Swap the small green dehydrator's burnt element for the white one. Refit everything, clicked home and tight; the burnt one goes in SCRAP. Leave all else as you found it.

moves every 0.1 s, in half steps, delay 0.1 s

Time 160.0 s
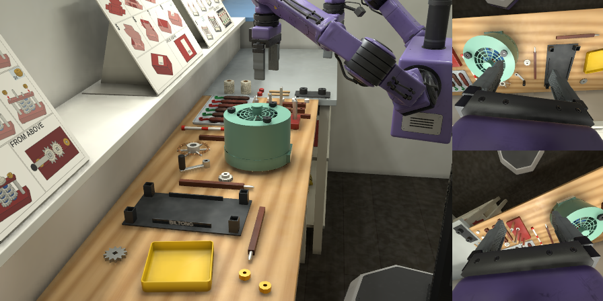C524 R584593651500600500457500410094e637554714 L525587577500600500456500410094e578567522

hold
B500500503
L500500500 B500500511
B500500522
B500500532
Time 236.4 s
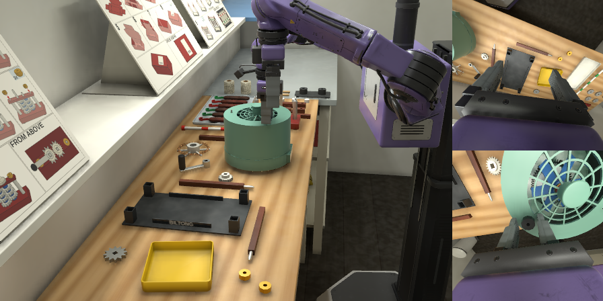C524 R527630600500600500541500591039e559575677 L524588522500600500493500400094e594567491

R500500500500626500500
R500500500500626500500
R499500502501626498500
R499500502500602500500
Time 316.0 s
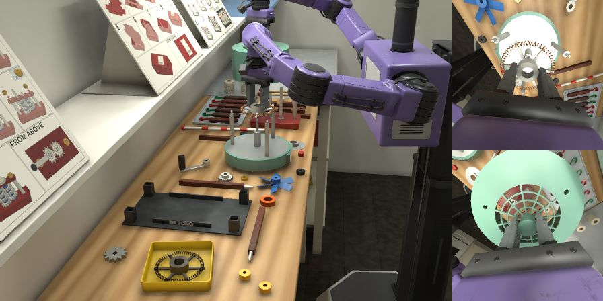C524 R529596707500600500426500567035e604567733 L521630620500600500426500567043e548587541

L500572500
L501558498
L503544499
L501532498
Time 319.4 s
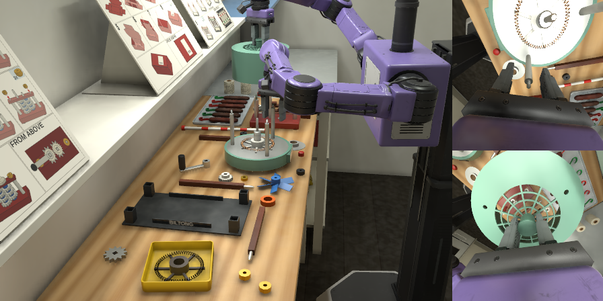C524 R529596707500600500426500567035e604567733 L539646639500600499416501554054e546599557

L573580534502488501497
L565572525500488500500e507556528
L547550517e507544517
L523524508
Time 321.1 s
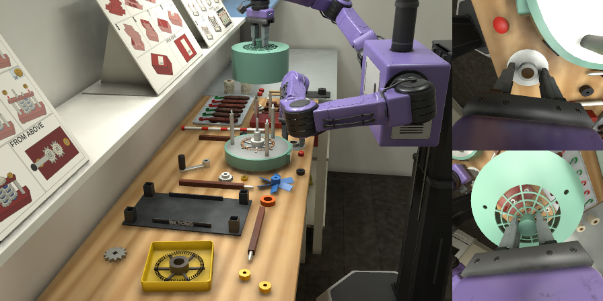C524 R529596707500600500426500567035e604567733 L554671646500600500411500545051e548615563

L501500498502500501460
L500500500500500500460
L500500500500500500460
L502500501500500500490
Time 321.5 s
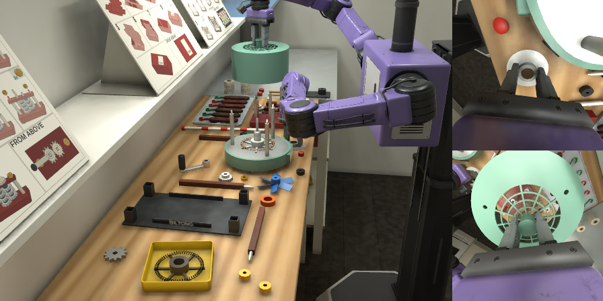C524 R529596707500600500426500567035e604567733 L554671646500600500411500545037e548616562

L502484501500500500490
L501458498500502500490
L499426496500504500500
L497404490500506500500
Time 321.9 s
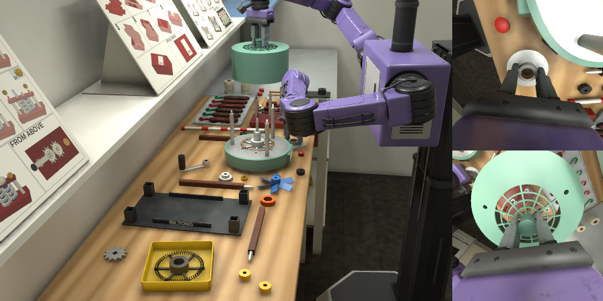C524 R529596707500600500426500567035e604567733 L554667646500600500411500546037e547612562

L494392487500508500500
L491388484500510500500
L486386478500512500500
L483386475500512500500
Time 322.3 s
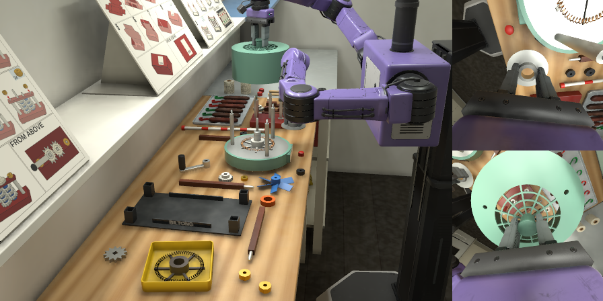C524 R529596707500600500426500567035e604567733 L552646644500600500414499551037e546599560

L473394469498512499500
L457406459498512499500
L439430451500512500500
L421460441500512500500
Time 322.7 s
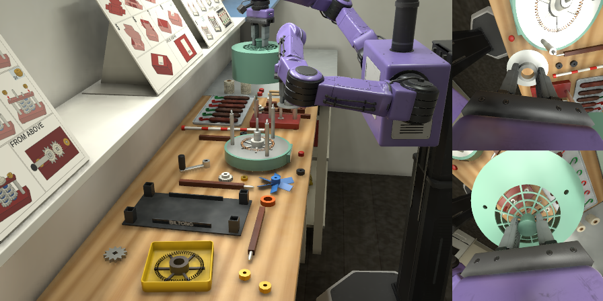C524 R529596707500600500426500567035e604567733 L546627637500600500418500558037e547587553

L410486437500512500500
L406500435500512500500
L412506442500510500500
L426506451499508502500
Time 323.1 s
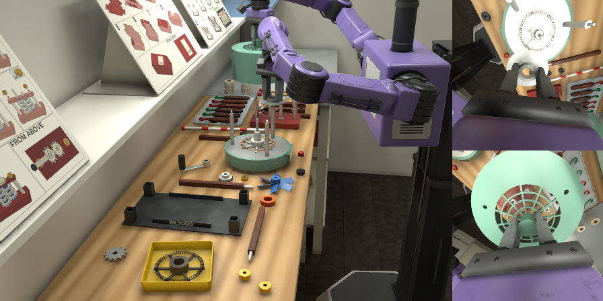C524 R529596707500600500426500567035e604567733 L529624626500600501423500564037e548585544

L451506466
L476502483499502502500
hold
hold
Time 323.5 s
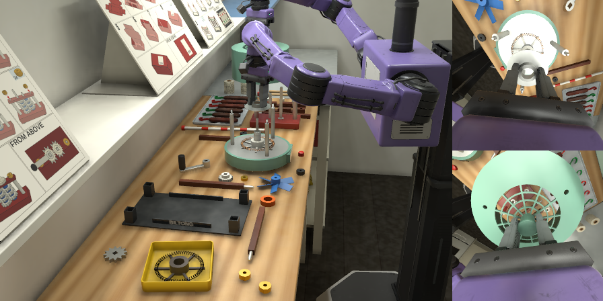C524 R529596707500600500426500567035e604567733 L520625620500600500425500566037e548585542

hold
L501524498
L501550498
L501572498
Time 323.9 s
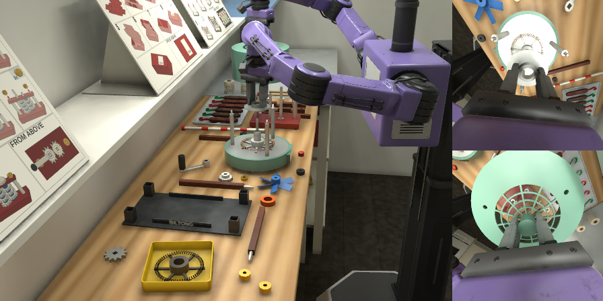C524 R529596707500600500426500567035e604567733 L520628620500600500425500566037e548587541

L502578501
L503572499
L503560499
L501544498500500500500
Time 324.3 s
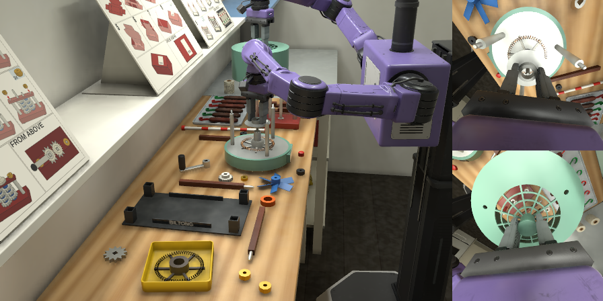C524 R529596707500600500426500567035e604567733 L520642620500600500425500566037e547595540

L500532500
L500518500
hold
hold
